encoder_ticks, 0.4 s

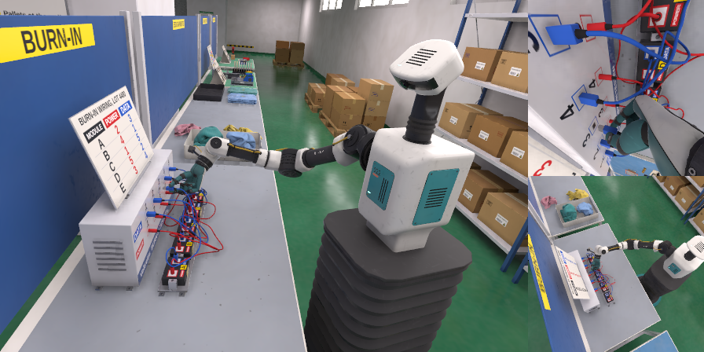R joints 25 52 73 87 -68 128, 579 -487 1024, 82 57 0, 1 0 -100, 1, tips 18 34 124, 17 56 126, 7 45 62, -10 43 55, -22 42 50. Torso joints 402. Base. Camera 620 596 1619, -31 -84 -44, -95 31 8
2336,2636,2876,3043,1276,3502,1,18,34,124,17,56,126,7,45,62,-10,43,55,-22,42,50,402,0,0,2048

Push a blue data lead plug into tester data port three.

2361,2623,2859,3013,1249,3489,0,18,49,119,19,40,120,7,45,63,-10,43,55,-21,41,51,402,0,0,2048
